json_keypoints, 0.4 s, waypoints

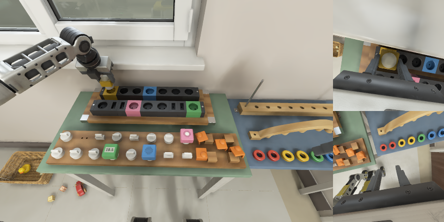R 268 -392 207, 17 0 -98, 0 -100 0, 40. L 590 271 147, 34 0 -94, 0 -100 0, 47. Base. Head 2 52. Camera 116 2 541, 62 2 -78, 3 -100 0
{"right": {"points": [246.7, -391.6, 324.8, 267.5, -362.1, 206.5, 267.5, -422.1, 206.8]}, "left": {"points": [549.5, 270.9, 260.0, 590.5, 237.4, 147.3, 590.5, 304.2, 147.2]}, "base": [0.0, 0.0, 0.000], "head": [0.027, 0.900]}

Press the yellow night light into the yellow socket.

{"left": {"points": [549.4, 271.7, 229.4, 590.3, 243.3, 116.6, 590.3, 300.2, 116.6]}}
